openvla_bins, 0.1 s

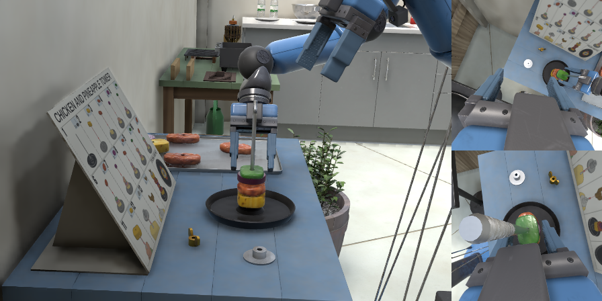R 53 27 1165, -4 95 -31, -100 -4 2, 64. L 145 -132 903, -48 86 15, -24 -30 92, 94. Base. Camera 474, 3 -95 -30

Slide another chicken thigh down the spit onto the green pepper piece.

128 124 129 128 128 128 174 128 128 128 128 128 128 255 128 128 128
